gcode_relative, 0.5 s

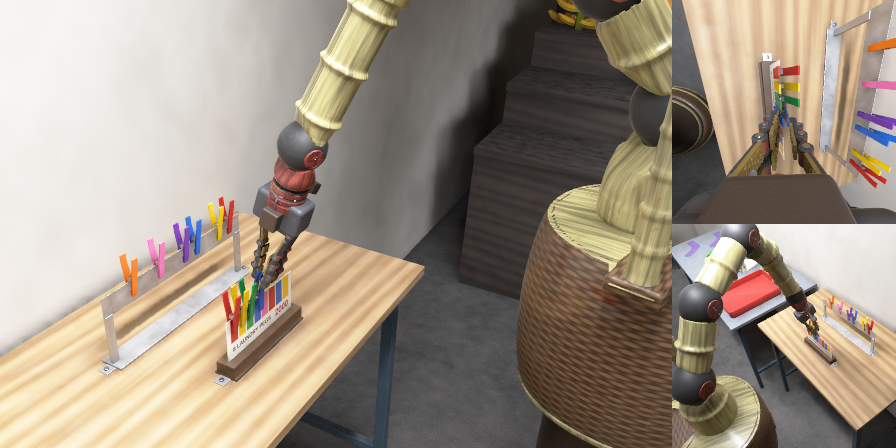R 558 365 174, 29 6 -95, 93 21 30, 14. Camera -226 1058 819, 59 -66 -46, -74 -67 3

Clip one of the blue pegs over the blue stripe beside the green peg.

G91 G1 X0.8 Y0.3 Z-9.4 A0.0 B0.0 C0.0 S0.0
